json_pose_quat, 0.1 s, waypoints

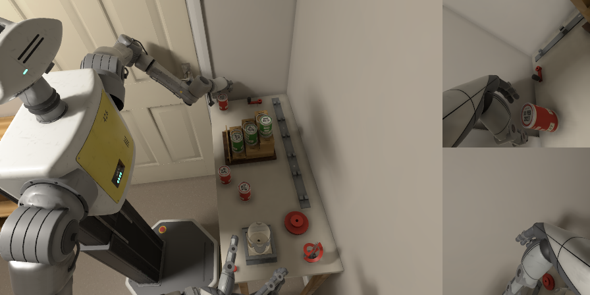R 476 -255 1266, 54 84 1, 78 -49 -38, 104, tips 9 -10 133, 25 112 135, 7 113 135, -11 113 131. L 365 671 910, -9 44 -89, -86 -49 -16, 69, tips 12 -8 134, 26 -93 135, 6 -93 135, -11 -44 71. Base. Camera 464 -420 1894, -8 60 -80, 99 0 -11
{"right": {"position": [0.476, -0.255, 1.266], "rotation": [0.456, -0.672, -0.211, -0.544], "gripper": 0.104, "thumb": [0.009, -0.010, 0.133], "index": [0.025, 0.112, 0.135], "middle": [0.007, 0.113, 0.135], "ring": [-0.011, 0.113, 0.131]}, "left": {"position": [0.365, 0.671, 0.910], "rotation": [0.176, -0.851, 0.472, 0.150], "gripper": 0.069, "thumb": [0.012, -0.008, 0.134], "index": [0.026, -0.093, 0.135], "middle": [0.006, -0.093, 0.135], "ring": [-0.011, -0.044, 0.071]}, "base": [0.000, 0.000, 0.000]}

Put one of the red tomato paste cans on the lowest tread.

{"right": {"position": [0.476, -0.256, 1.266]}, "left": {"position": [0.365, 0.670, 0.877], "gripper": 0.054, "thumb": [0.013, -0.016, 0.134], "index": [0.025, -0.085, 0.135], "middle": [0.006, -0.085, 0.135]}}
